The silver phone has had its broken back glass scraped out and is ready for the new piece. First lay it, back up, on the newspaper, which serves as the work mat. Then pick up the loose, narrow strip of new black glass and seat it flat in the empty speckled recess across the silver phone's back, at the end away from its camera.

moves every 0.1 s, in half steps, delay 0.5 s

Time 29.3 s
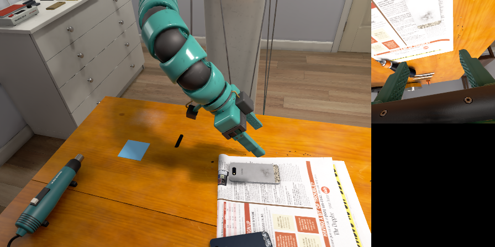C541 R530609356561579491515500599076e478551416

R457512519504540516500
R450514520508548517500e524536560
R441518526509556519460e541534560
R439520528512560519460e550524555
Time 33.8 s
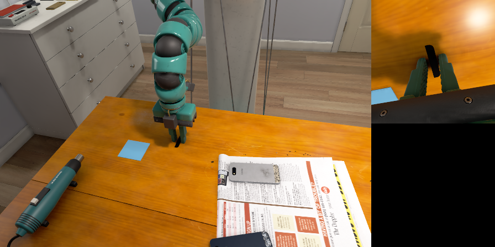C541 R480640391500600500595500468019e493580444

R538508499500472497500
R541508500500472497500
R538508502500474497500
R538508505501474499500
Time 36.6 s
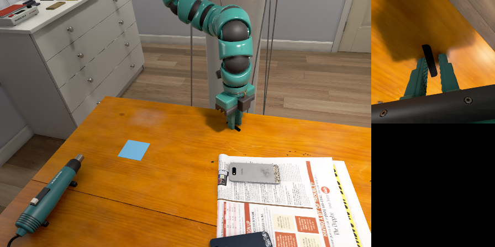C541 R524640404501600500582499558019e525582458

hold
R508508506501508499500
R517508509501516499500
R524508513501520499500
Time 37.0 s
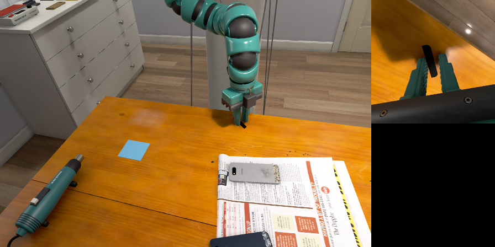C541 R529640407501600500589499546019e529582461

R529508513500524500500
R532508513500526500500
R537508512501526499500
R535508511501526499500
R535508508501526499500e514512503
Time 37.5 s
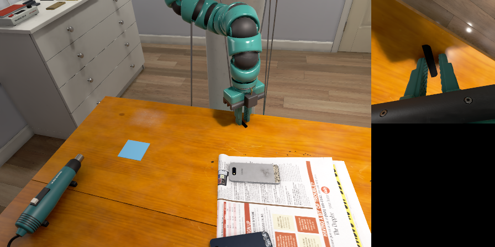C541 R531640407501600500591499541019e530581461

R535508508501526499500e513510505
R538508505501526499500
R539510507503526497500
R541508505500524497500
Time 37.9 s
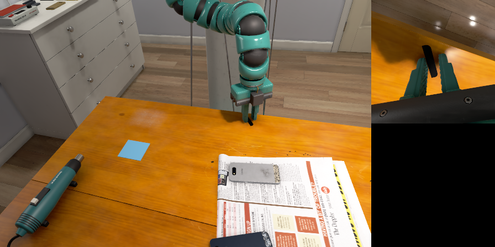C541 R537640409501600500597499524019e533581463

R542508501500524497500
R545508501500526497500
R542508498500526497500
R544508497500524497500
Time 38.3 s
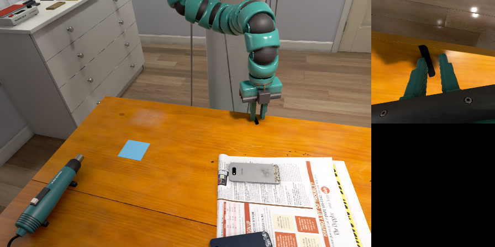C541 R543640410500600500600500504019e536582464

R537508495500522497500
R531508495500520497500
R523508495
hold
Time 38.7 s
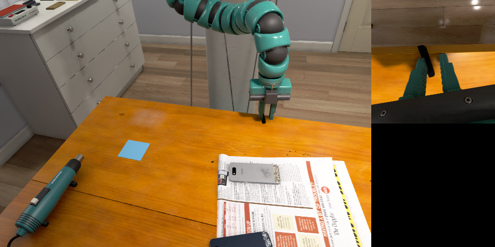C541 R549640410500600500599500485021e537581462

hold
R506506500
R506504500
R504500502497500497500
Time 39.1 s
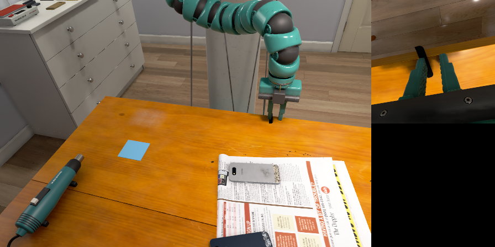C541 R556640408500600500595500469020e537580459

R503498500
R501496501500500500500
R499492501501498501500
R489492505500492500500
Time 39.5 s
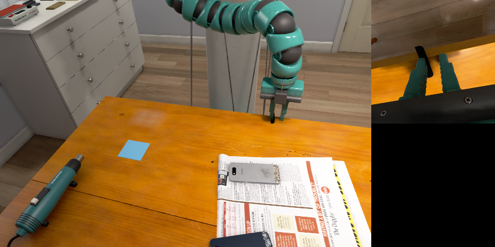C541 R557640408500600500595500468020e537580458

R483496511500488500500
R487500510
hold
hold
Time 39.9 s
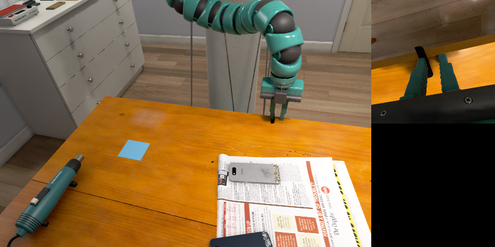C541 R557640408500600500594500467019e538580459

hold
hold
hold
R500500503
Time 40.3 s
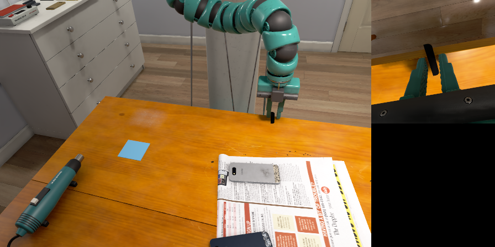C541 R554639409500600500596500473019e538580461

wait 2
R500500503489498503500
R503500503479498507500
R504500507466500511500
R503494503454500513500
R500496508450498514500
R498496507450500514500
